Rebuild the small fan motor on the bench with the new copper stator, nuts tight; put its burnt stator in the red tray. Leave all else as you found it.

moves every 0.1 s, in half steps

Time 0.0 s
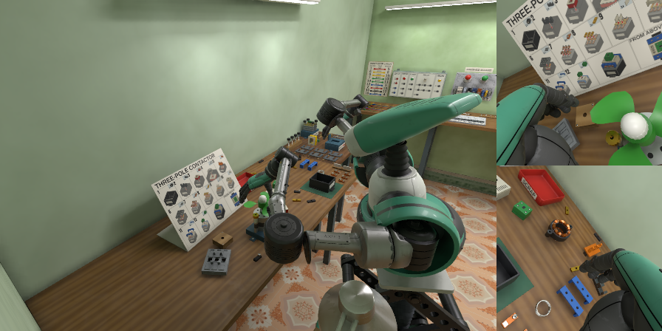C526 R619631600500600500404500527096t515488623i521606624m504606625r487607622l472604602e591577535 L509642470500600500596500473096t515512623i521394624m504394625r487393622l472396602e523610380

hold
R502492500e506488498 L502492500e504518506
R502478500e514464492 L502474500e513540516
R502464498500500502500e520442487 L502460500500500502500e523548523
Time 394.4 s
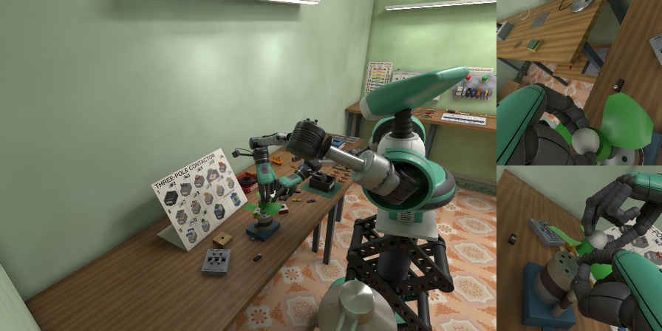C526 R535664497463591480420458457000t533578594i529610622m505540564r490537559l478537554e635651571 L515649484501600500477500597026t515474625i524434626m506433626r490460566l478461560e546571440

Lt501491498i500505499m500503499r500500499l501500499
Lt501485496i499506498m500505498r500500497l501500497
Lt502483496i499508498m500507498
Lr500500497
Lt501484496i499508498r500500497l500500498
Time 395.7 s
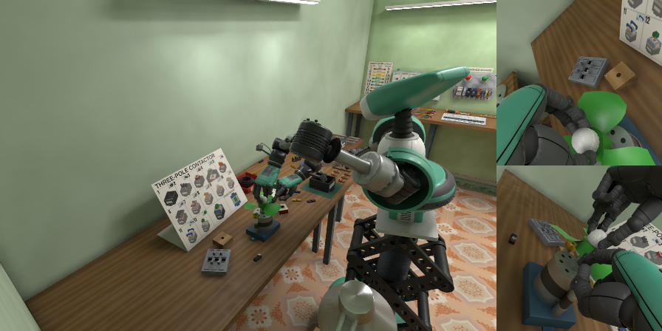C526 R535664497463591480420458457000t533578594i529610622m505540564r490537559l478537554e635651571 L515649483501600500574499567023t515473625i524435626m506434625r491459558l478459552e546567423

L500500498502612500500e496542384
L500500500502612500500
L500500498502614502500r499499499e516558381
L498498498502614502500
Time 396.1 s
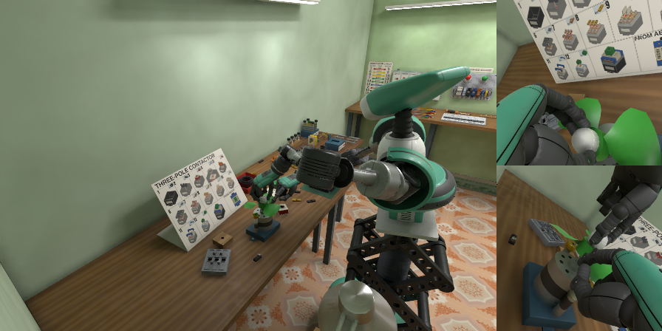C526 R535664497463591480420458457000t533578594i529610622m505540564r490537559l478537554e635650571 L515649484501600500600499493023t515472625i524435626m506434625r490458557l478458551e546576400

L498498498502612500500
L498498498502604500500e530534431
L498498498502594500500
L500498500502586500500
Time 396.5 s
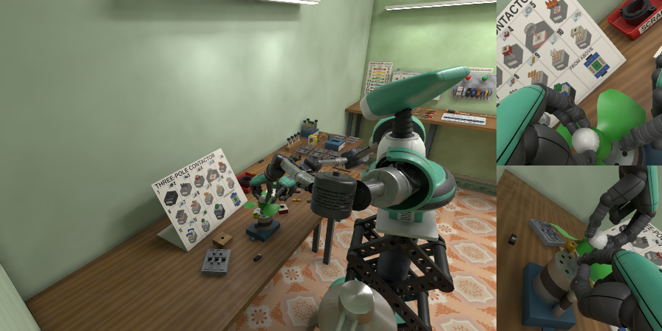C526 R535663497463591480420458457000t533578594i529610622m505540564r490537559l478537554e635650571 L515649483500600499568499427023t515472625i524435626m506434625r490458556l478458551e552584385

L498498500502582500500
L498498500502582500500e492540496
Ri500500499e498500500 L498496500502586498500e482554511
L498498498502594498500e473554529
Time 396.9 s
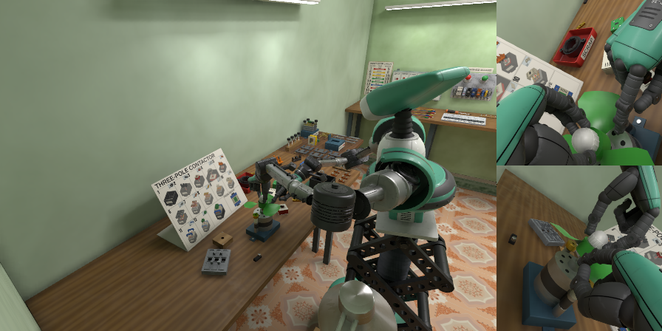C526 R535664497463591480420458457000t533578594i529610621m505540564r490537559l478537554e635651571 L515649483500600499515499401023t515472625i524435626m506434626r490458556l478458551e551591384

L498498500502602500500
Ri500499500 L500498502502608502500
L502496502500612502500
Ri500498501 L502496502500614500500e463504595
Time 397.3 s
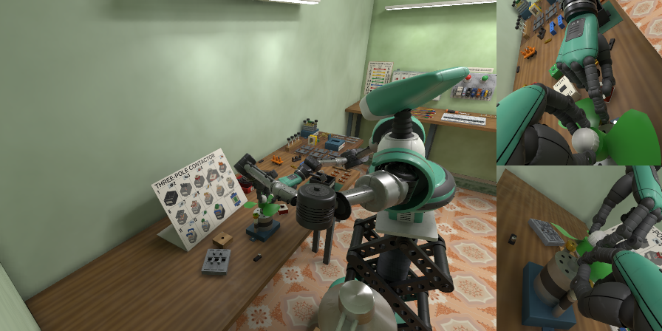C526 R535664497463591480420458457000t533578594i529609621m505540564r490537559l478537554e635651571 L515649483500600500443500418023t515472625i524435626m506434626r490458556l478458551e543597396

Ri499498501 L500498500500614500500
L500498500500614502500e476488607
L502500500498614502500
Ri499500500 L500496500498614502500e491488600
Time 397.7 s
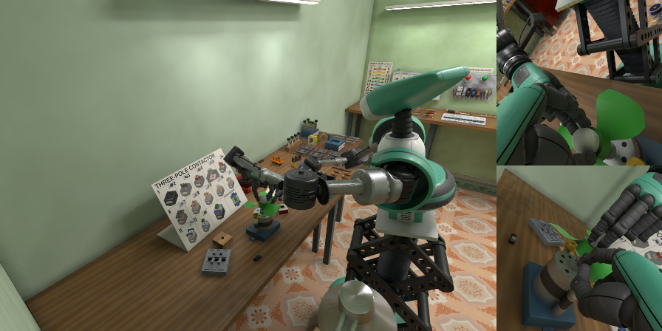C526 R535664497463591480420458457000t533578594i529608621m505540564r490537559l478537554e635650571 L515649483501600501401501484023t515472625i524435626m506433626r490458556l478458551e538596418

L500498500498614502500e499480588
L500498500498614504500e506464570
Ri500501500 L500498498498604504500e510454552
L500496498498564502500
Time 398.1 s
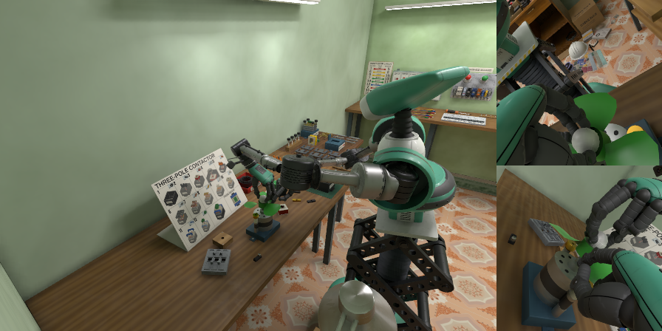C526 R535664497463591480420458457000t533578594i528608621m505540564r490537559l478537554e635650571 L515649484501600501415501552023t515472625i524435626m506433626r490458556l478458551e538591432

Ri500501500 L500498498498524502500
Ri500502500
hold
Lt501489497i499506498m500505498r500499500
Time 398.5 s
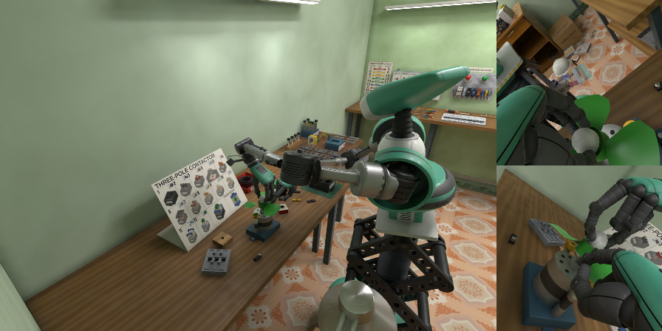C526 R535664497463591480420458457000t533578594i529611621m505540564r490537559l478537554e635650571 L515649484501600500426500567023t515472625i524435626m506433626r490458556l478458551e539589434

Ri500501500 L500498498500496502500t500497499i500502499m500502499r500499500
Ri500499500 L500498500500484500500t500501500i500499500m500499500r500501500
L500498500500452500500t500501500i500498500m500498500r500501500e498502488
L500500500500420500500t500501500i500498500m500498500
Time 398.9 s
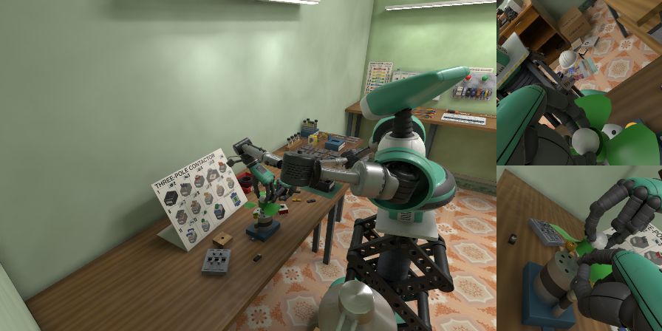C526 R535664497463591480420458457000t533578594i529610622m505540564r490537559l478537554e635650571 L515649484501600500417500555027t515474625i524433626m507432626r490458556l478458551e539590432

L500500498500398500500t500502500i500497500m500498500
L500500498500390498500t500505500i500495500m500495500r500500502l500501501e499504426
L500498498500388498500m500497500r500500504l500501503
L500496498500386498500t500502500i499498500r500501503l501502506e513494400
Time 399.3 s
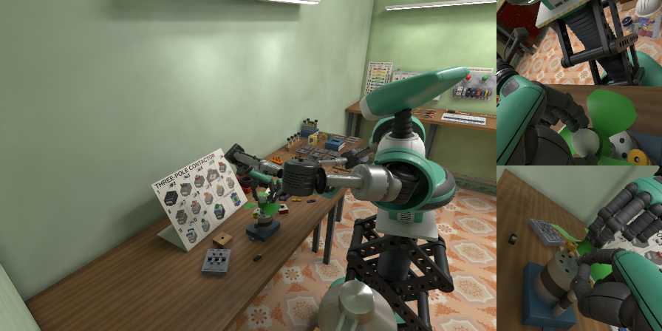C526 R535664497463591480420458457000t533578594i529610622m505540564r490537559l478537554e635651571 L514649484500600499401500483035t515478625i524428626m507428626r490458558l478459552e538591419

L500498498502386500500r500501506l500501504
L500498498502386500500
L502500498502386500500r500501504l500500502e536488397
L502498500502386500500r500500502
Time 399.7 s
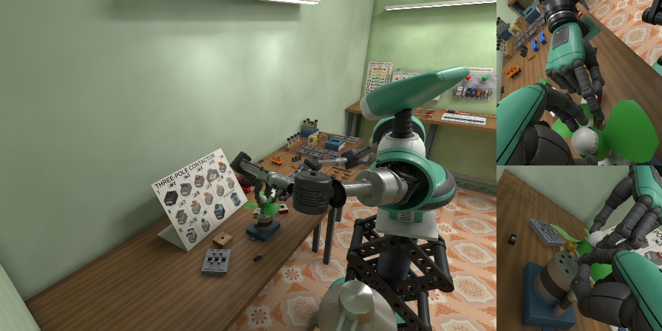C526 R535664497463591480420458457000t533578594i529610622m505540564r490537559l478537554e635650571 L514649483501600499445500417036t515479625i524428626m507428626r490460564l478460556e544589398

L502498500502394500500r500500502
L502500500502402500500l501500502
L500500500500410500500e529476463
L502498500500416500500
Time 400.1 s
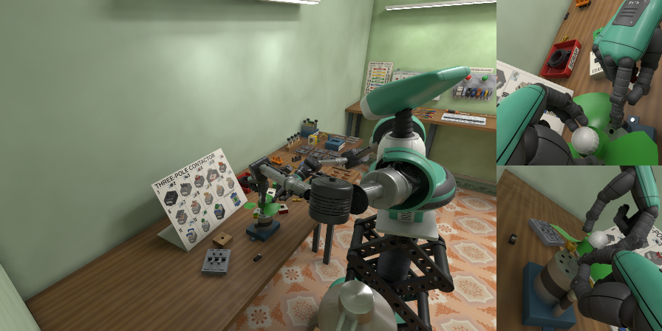C526 R535664497463591480420458457000t533578594i529610621m505540564r490537559l478537554e635650571 L514649483501600500513499401036t515479625i524428626m507428626r490460566l479460559e551586385

L502498500500420500500l500501501e515482483
L502500500500418500500e504506492
L500500500500414500500e492520502
L498500502500408500500e481520519
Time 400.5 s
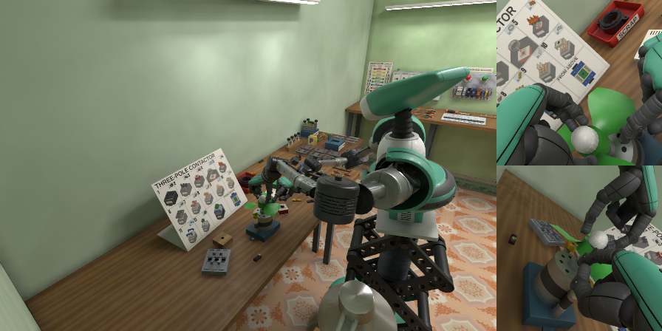C526 R535664497463591480420458457000t533578594i529610621m505540564r490537559l478537554e635651571 L515649483501600500566499424036t515479625i524428626m507428626r490460566l478461560e552586384

L498498502500398500500
L500500502500390500500
L500498502498386500500
L500500500498384500500e464470609
